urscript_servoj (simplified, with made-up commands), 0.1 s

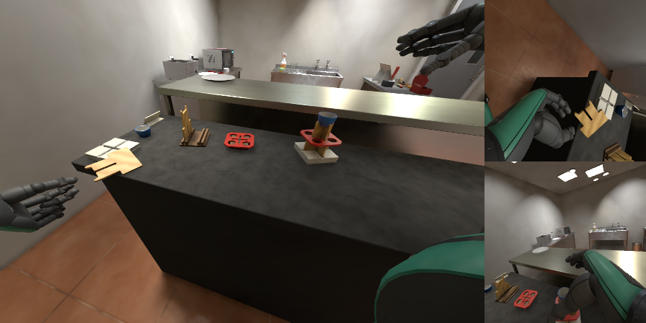R joints 19 63 60 109 87 -92 43, 366 -477 1328, 57 57 -59, 82 -47 33, 96, tips 15 -12 123, 21 106 124, 4 106 125, -13 107 122, -28 104 102. L joints 124 87 -123 128 -119 41 -10, 522 251 1045, 70 -68 -21, -27 -52 81, 25, tips 15 -27 124, 24 -67 125, 6 -67 125, -10 -40 66, -21 -39 59. Torso joints 269. Base. Head -20 32. Camera 128 -31 1337, 74 -29 -60, -34 -94 3
right: servoj([0.3276, 1.1000, 1.0520, 1.9009, 1.5151, -1.5999, 0.7430])
right: rq_move(0)
right: set_thumb([0.015, -0.012, 0.123])
right: set_index([0.021, 0.106, 0.124])
right: set_middle([0.004, 0.106, 0.125])
right: set_ring([-0.013, 0.107, 0.122])
right: set_little([-0.028, 0.104, 0.102])
left: servoj([2.1570, 1.5242, -2.1519, 2.2381, -2.0807, 0.7193, -0.1805])
left: rq_move(187)
left: set_thumb([0.015, -0.027, 0.124])
left: set_index([0.024, -0.067, 0.125])
left: set_middle([0.006, -0.067, 0.125])
left: set_ring([-0.010, -0.040, 0.066])
left: set_little([-0.021, -0.039, 0.059])
set_torso([0.269])
set_base([0.000, 0.000, 0.0000])
set_head([-0.3529, 0.5509])

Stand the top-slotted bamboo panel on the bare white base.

left: servoj([2.0912, 1.5248, -2.1809, 2.1792, -2.0707, 0.5242, -0.1184])
left: rq_move(188)
left: set_middle([0.007, -0.067, 0.125])
set_base([0.000, 0.000, -0.0001])
